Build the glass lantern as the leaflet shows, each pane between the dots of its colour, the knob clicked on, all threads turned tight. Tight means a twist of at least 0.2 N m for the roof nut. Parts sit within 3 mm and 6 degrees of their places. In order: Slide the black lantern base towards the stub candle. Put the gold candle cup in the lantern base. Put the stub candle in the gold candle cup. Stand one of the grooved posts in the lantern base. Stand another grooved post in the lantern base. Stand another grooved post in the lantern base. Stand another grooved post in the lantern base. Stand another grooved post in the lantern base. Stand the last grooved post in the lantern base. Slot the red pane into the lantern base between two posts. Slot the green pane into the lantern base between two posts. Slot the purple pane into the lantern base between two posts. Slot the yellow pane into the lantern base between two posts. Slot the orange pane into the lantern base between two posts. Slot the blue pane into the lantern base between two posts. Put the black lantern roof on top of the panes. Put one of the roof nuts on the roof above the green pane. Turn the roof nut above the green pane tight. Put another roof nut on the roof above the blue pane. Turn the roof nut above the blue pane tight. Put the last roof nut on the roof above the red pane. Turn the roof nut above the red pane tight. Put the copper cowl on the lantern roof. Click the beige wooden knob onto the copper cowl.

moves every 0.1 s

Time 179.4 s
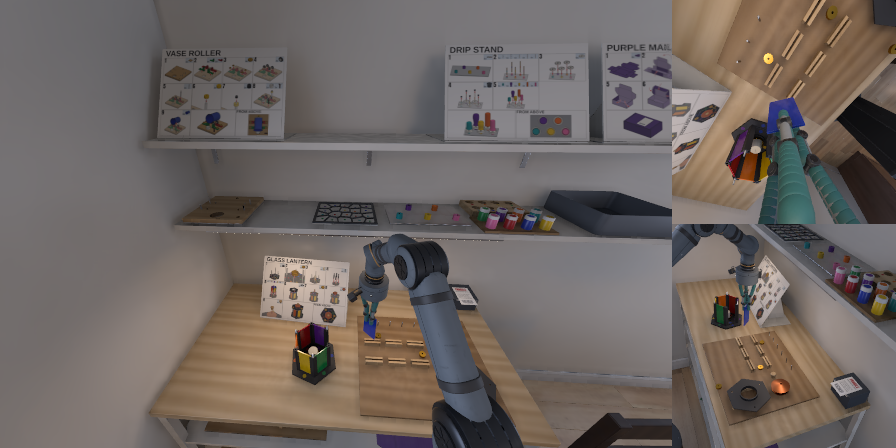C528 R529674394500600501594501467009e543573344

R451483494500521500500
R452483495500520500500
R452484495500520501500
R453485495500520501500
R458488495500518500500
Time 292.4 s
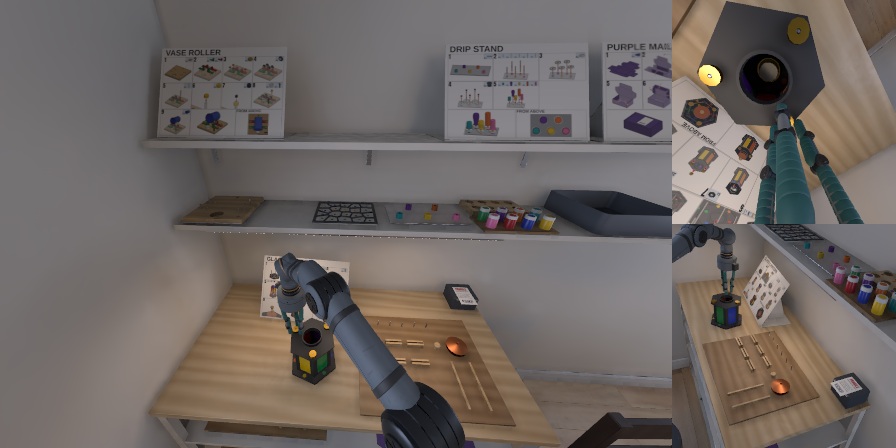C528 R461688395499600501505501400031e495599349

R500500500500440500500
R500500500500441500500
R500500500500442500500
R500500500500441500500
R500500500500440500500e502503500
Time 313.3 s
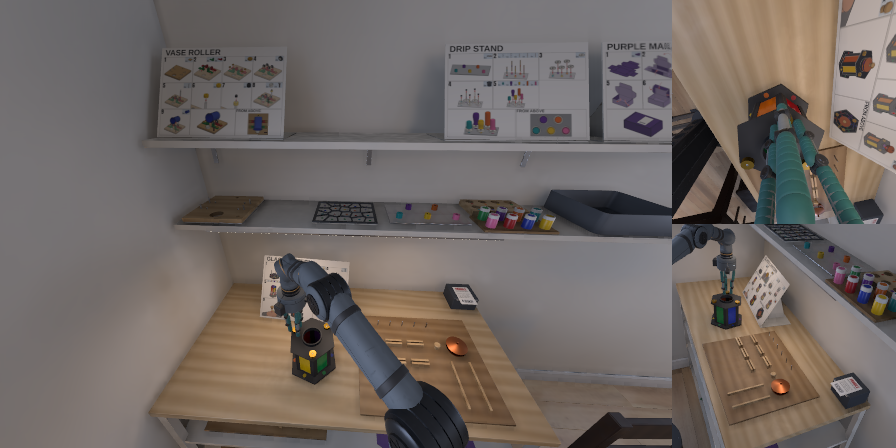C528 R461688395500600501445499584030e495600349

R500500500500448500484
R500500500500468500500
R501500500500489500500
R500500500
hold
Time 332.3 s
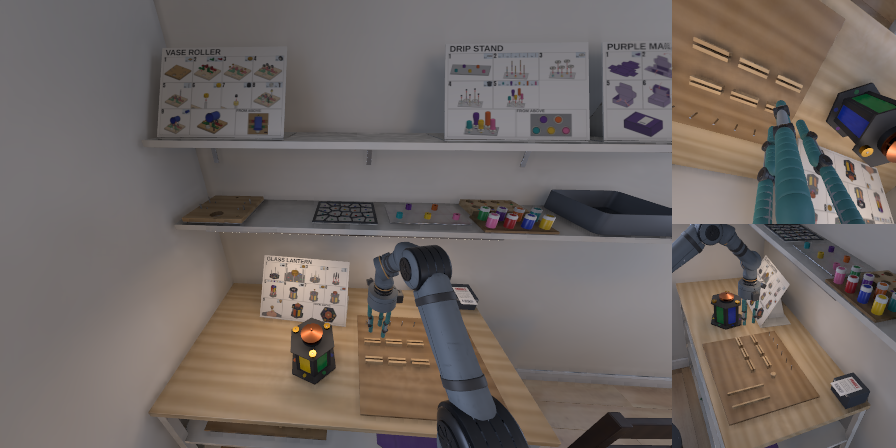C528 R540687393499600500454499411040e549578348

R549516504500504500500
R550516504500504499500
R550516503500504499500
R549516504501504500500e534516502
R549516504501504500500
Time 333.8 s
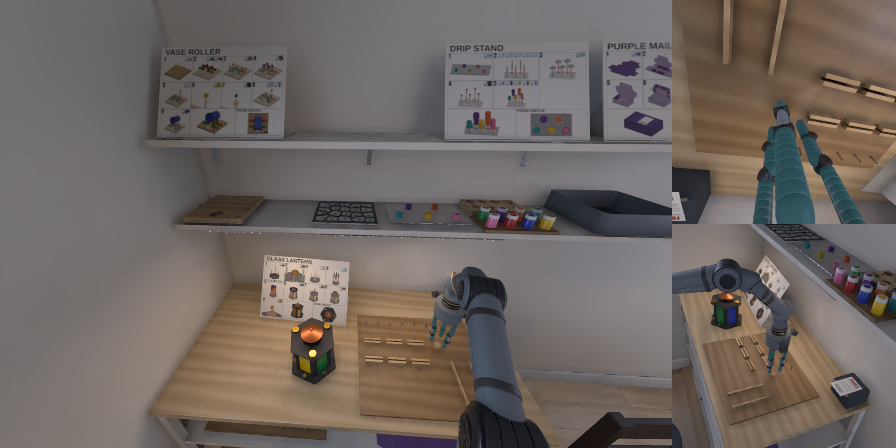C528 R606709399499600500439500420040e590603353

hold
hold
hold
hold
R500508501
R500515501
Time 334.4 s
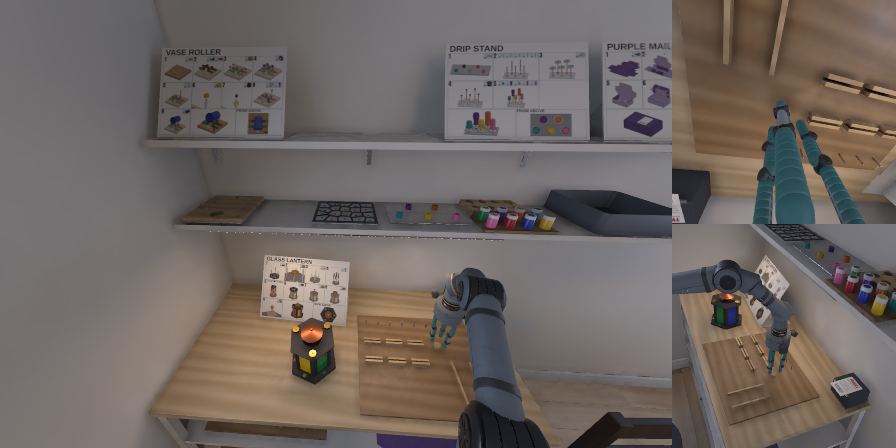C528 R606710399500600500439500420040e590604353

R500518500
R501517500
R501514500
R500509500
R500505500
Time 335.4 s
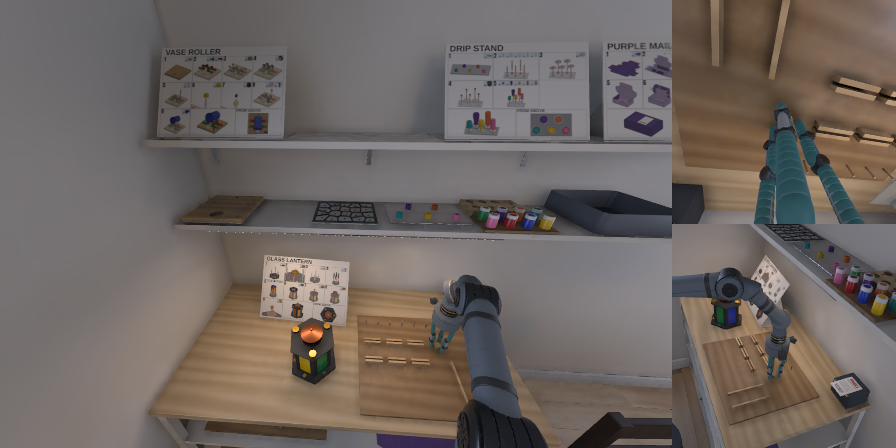C528 R607719399500600500439500420029e591611354

hold
hold
hold
hold
hold
R496489500
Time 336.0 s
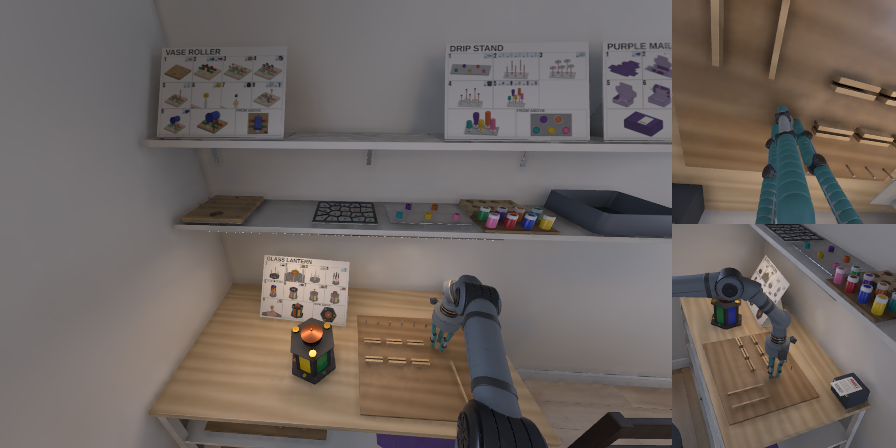C528 R607719399500600500439500420024e591611354

R490478499500499500500
R474475498500497500500
R459477496499496500500
R450479496499495500500
R448481496499495500500
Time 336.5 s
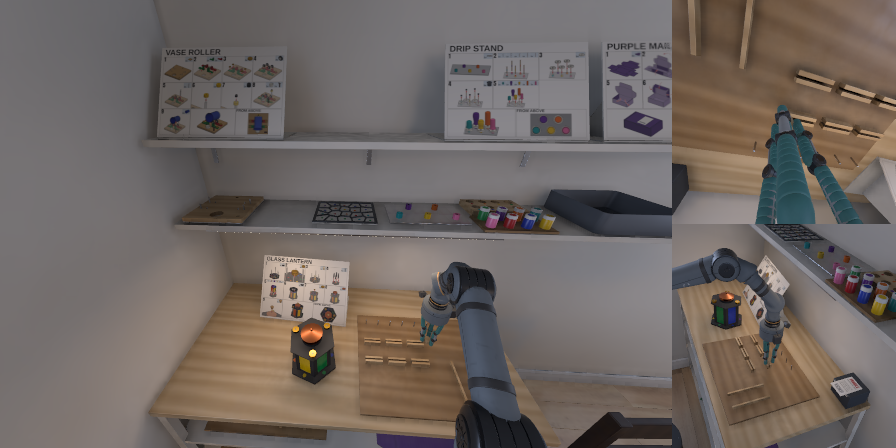C528 R593708398500600501443501418024e580596354

R447482496499495500500e468480497
R448482495499495500500
R449482495500495501500
R448482496500495501500
R448482496499495501500
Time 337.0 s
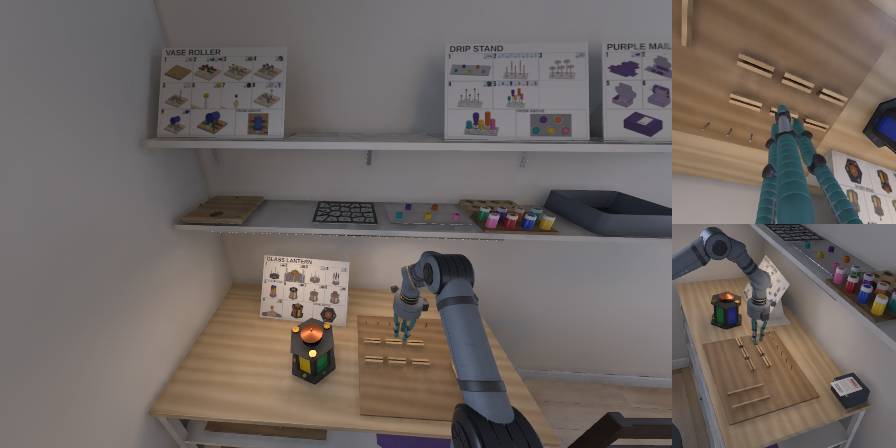C528 R562697395500600501452501412024e563584351

R448482496499495500500
R448482496499495500500
R448482496500495500500
R449482496500495500500
R448481496500495501500
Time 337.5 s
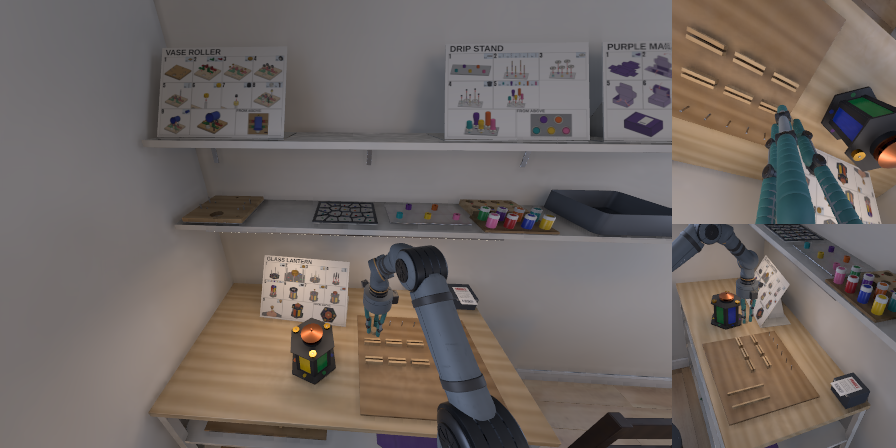C528 R534687393500600501460501408024e545578347

R448482495500495501500
R448482496500495500500
R448482496500495500500
R449482496500495500500
R448482496500495500500
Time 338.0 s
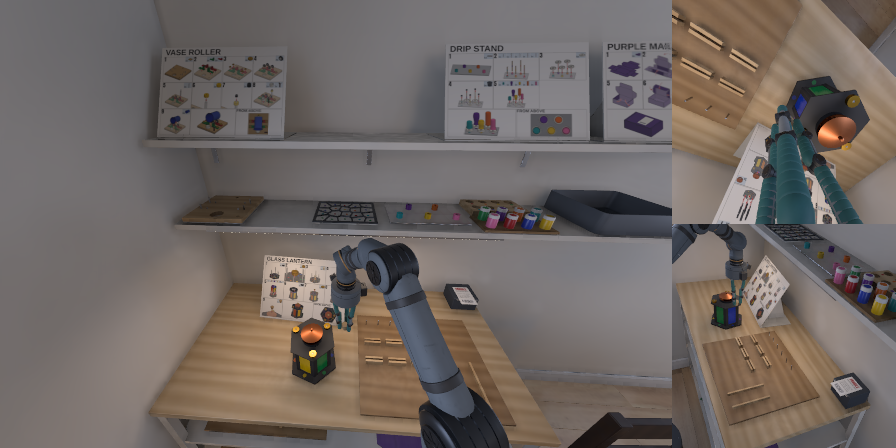C528 R508678391500600501468501405024e528575344

R449482496500495500500
R453484496500496500500
R458486496500496500500
R467490497500497500500
R474493498500497501500
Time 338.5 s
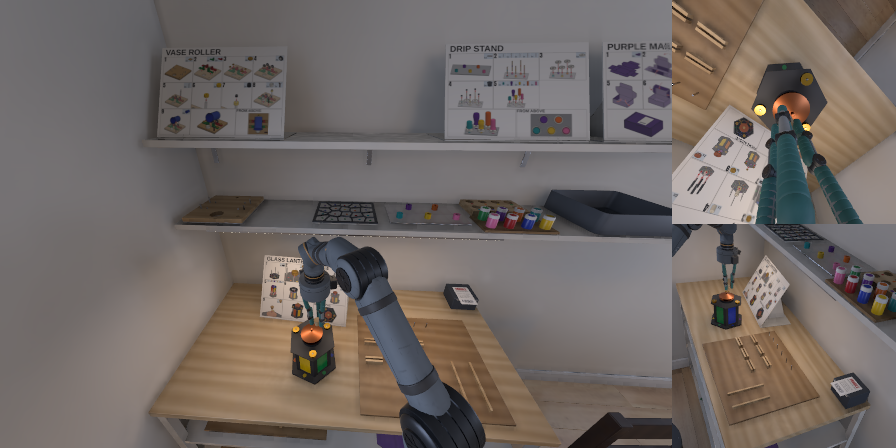C528 R483669388500600501476501403024e512576341

R486500499
R494505500
R499505501
hold
hold
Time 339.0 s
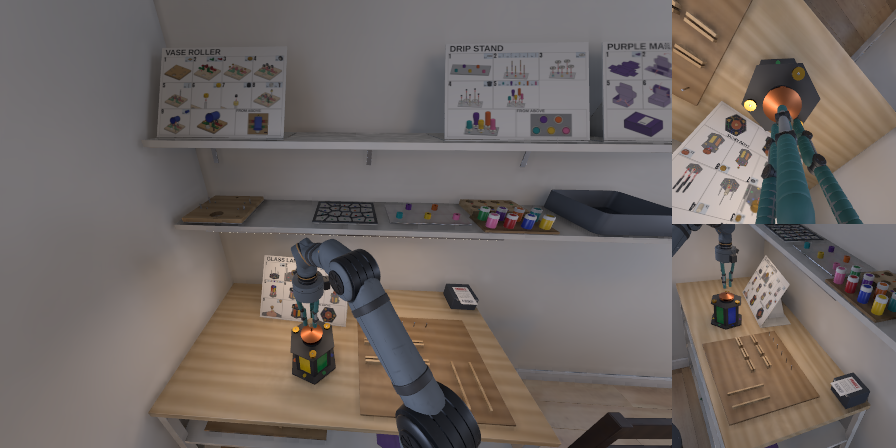C528 R477670388499600501478501402024e509578342

hold
hold
R500506500e502506502
R500512501
R500512501
R499507500
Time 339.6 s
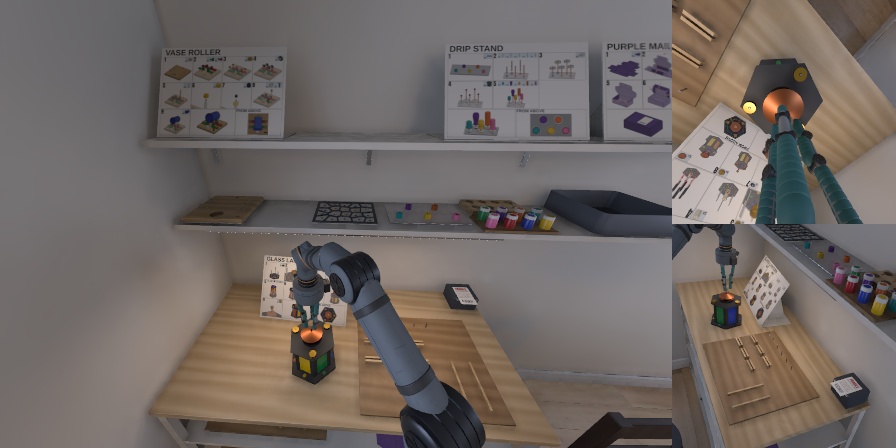C528 R477673388499600501478501402024e509580343

R499503500
R500501500
hold
hold
R500501500
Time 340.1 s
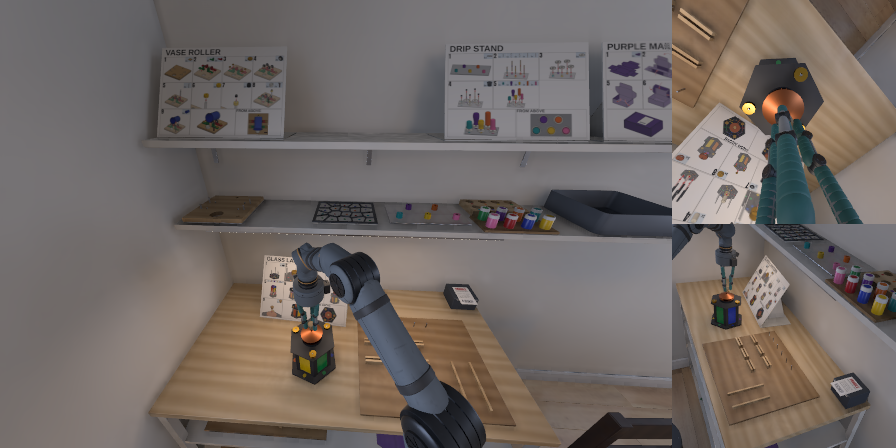C528 R477674388499600501478501402024e510581343

R500503500
R500505500
R500505500
R500505500
R500500500
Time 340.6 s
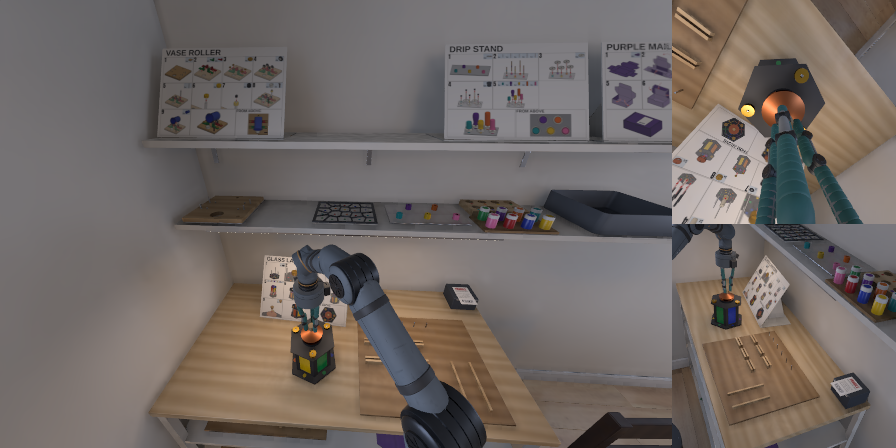C528 R477676388499600501478501402024e509582343

hold
hold
hold
hold
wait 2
R500502500
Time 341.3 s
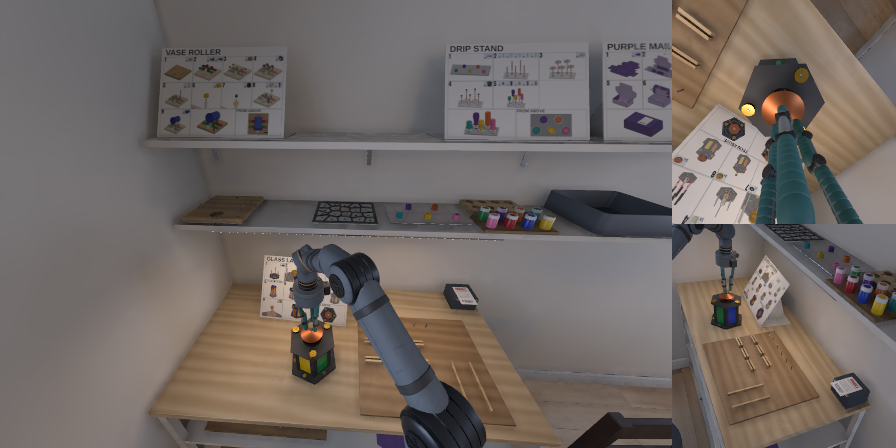C528 R477676388499600501478501402024e509581343

R500504500
R500505500
R500505500
R500504500
R500503500
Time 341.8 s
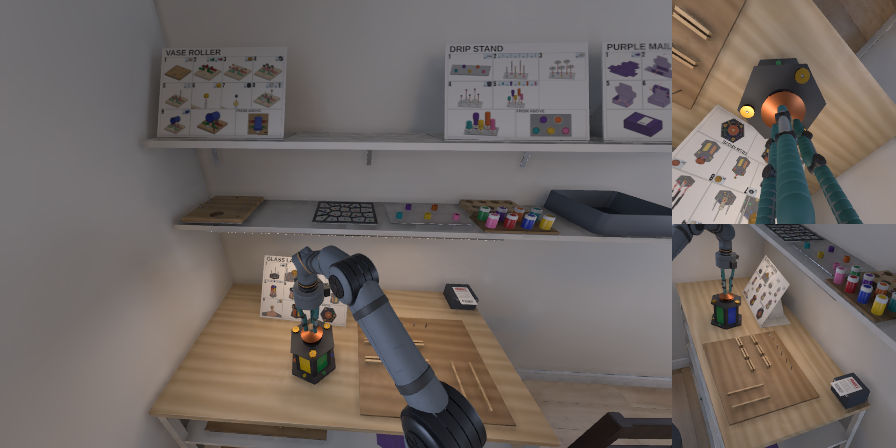C528 R477678388499600501478501402024e509582344

R500500500
hold
hold
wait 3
R500502500
R500505500
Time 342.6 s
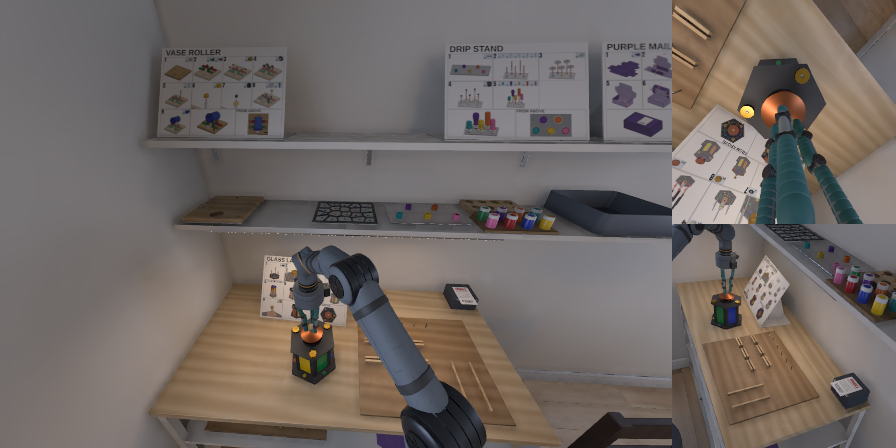C528 R477678388499600501478501402024e509582344

R500507500
R500509500
R500510500
R500510500
R500510500
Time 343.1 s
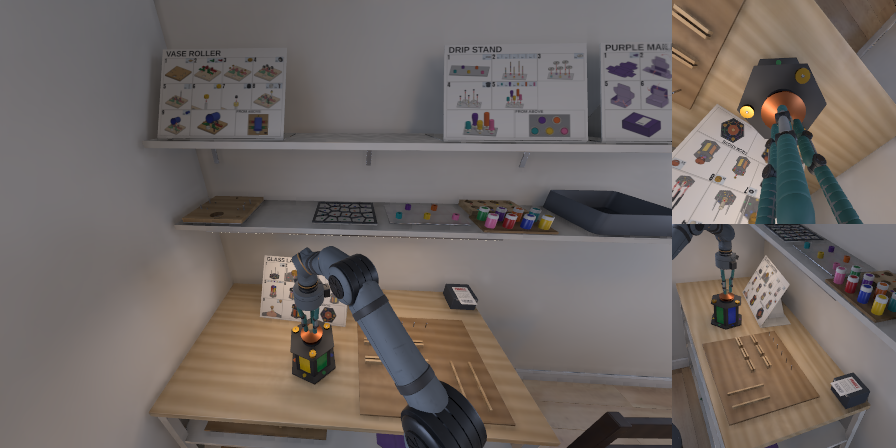C528 R477678389499600502478502402025e509583344

R500510500
hold
hold
R500505500
R500502500
R500500499
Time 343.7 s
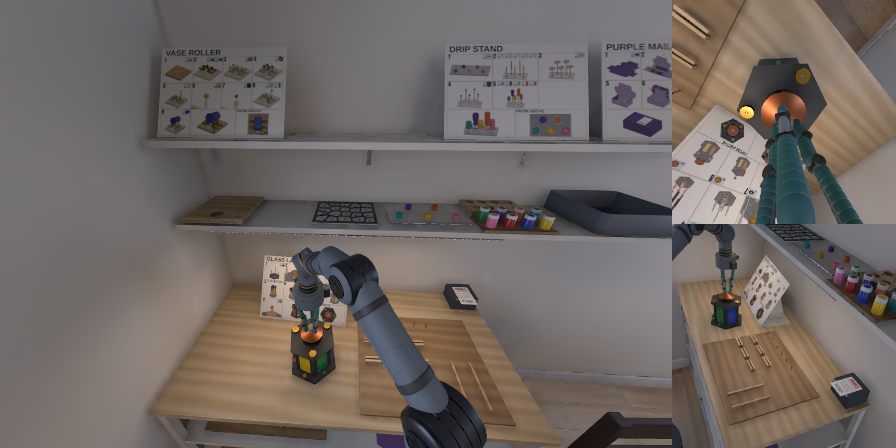C528 R477678388499600501478501402024e509582344

R500498499
R500497499
hold
hold
hold
R500501500
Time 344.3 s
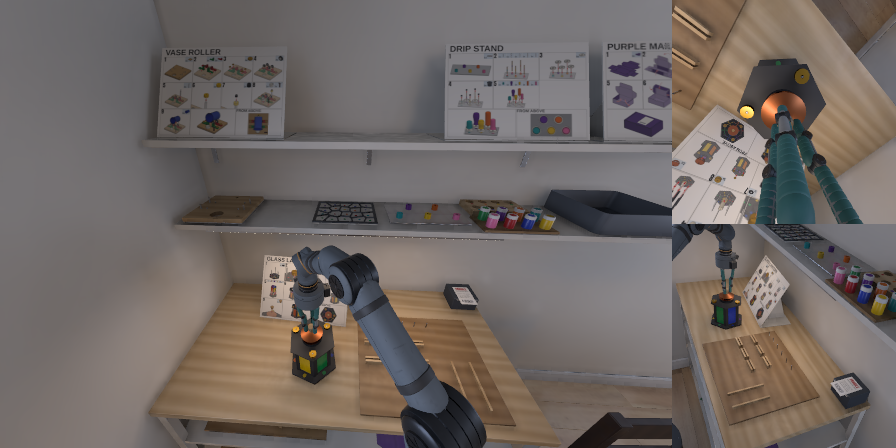C528 R477678388499600501478501402024e509582343

R500502500500500500516
hold
hold
R500500500
hold
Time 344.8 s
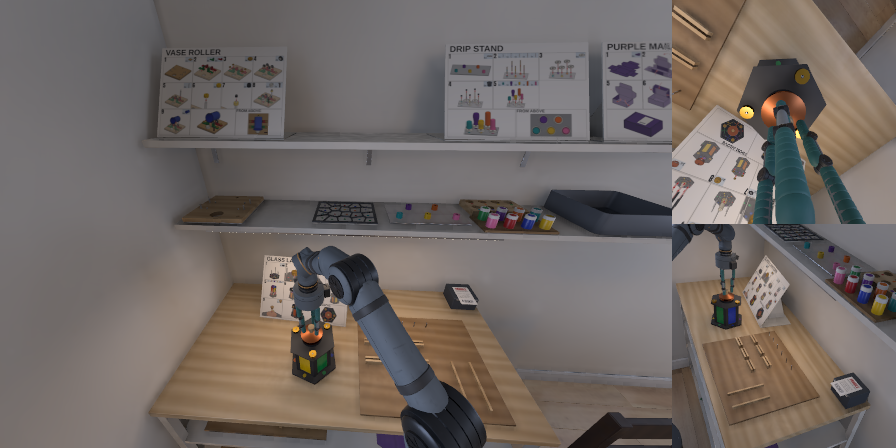C528 R477678388499600501478501402040e509582344

hold
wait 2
R500491500
R500481499500500500530
R503472494
R505468487
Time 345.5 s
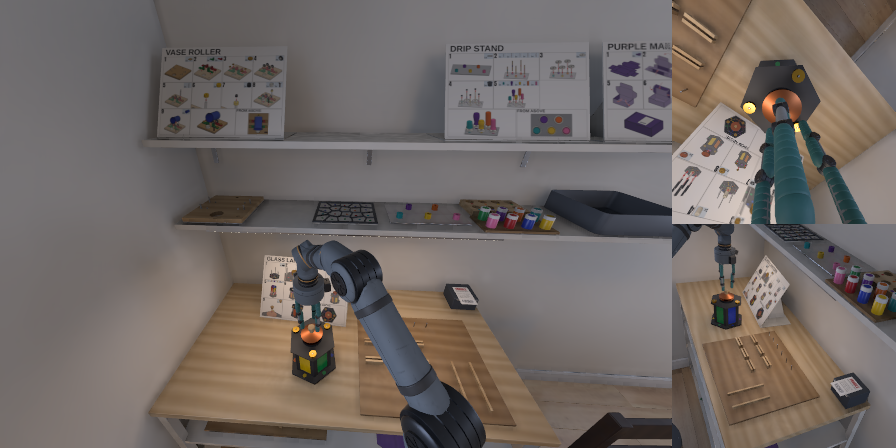C528 R478669386499600501478501402053e511578341

R508470482
R509476481
R508482484
R506486487
R504491491
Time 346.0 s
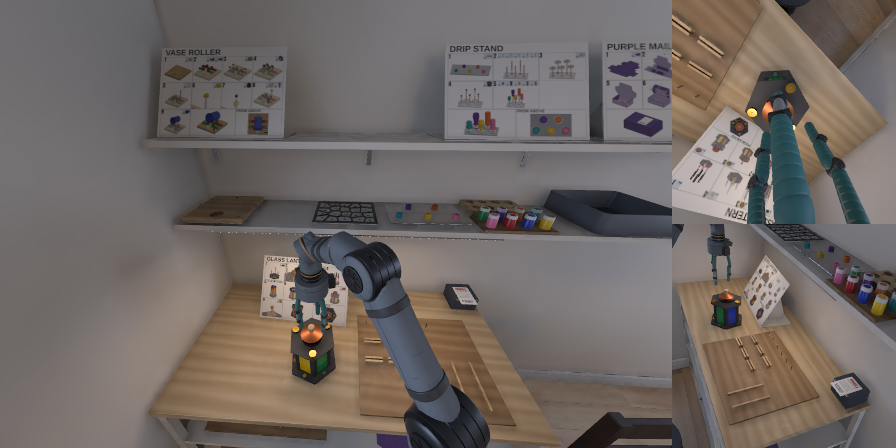C528 R482658378499600502478501402070e516568333

R502495494
R500497497
R500499499
hold
hold
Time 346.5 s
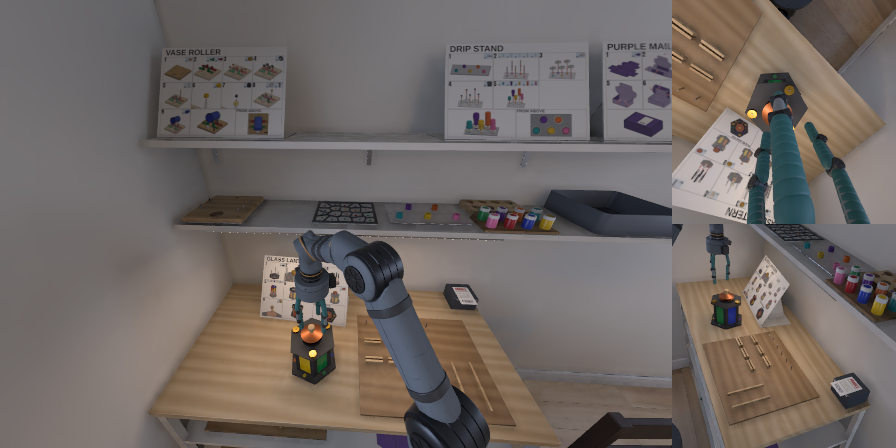C528 R482657376499600501478501402070e517567332

hold
hold
hold
hold
hold
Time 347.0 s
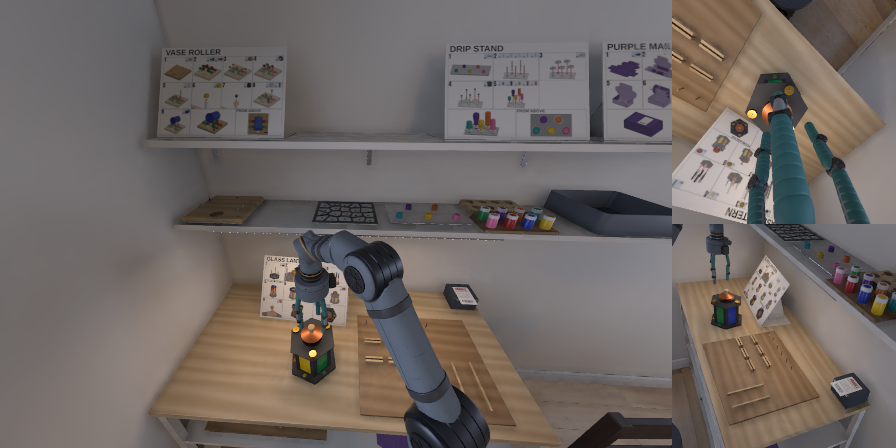C528 R482657376499600501478501402070e517567332

hold
hold
hold
hold
hold
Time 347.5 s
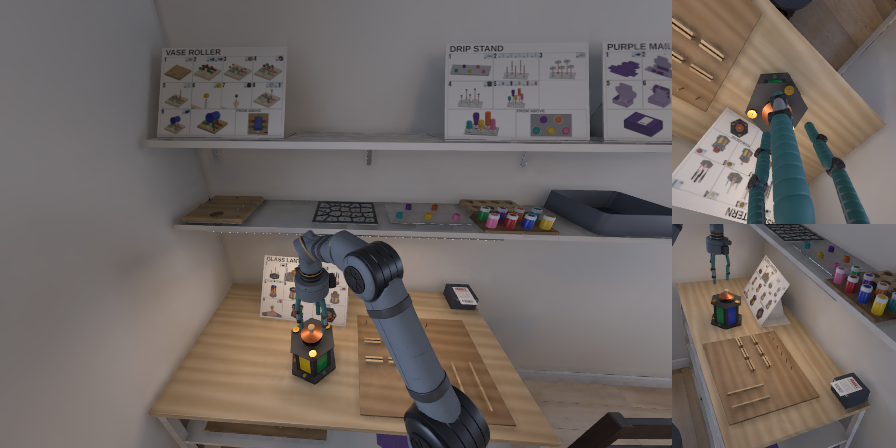C528 R482657376499600501478501402070e517567332

done
